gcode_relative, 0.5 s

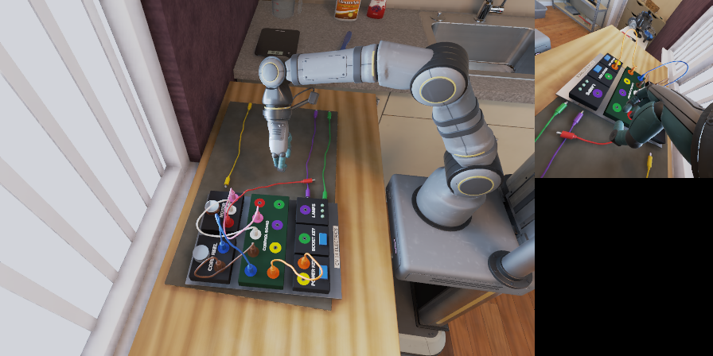R 474 1 1033, -20 -9 -97, 12 99 -12, 11, tips 14 23 91, 14 56 92, 5 37 63. Base. Camera 448 507 1623, 9 -61 -79, -99 -14 -1

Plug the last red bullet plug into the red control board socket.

G91 G1 X-23.4 Y-22.7 Z-50.8 A5.9 B17.0 C9.0 S10.6
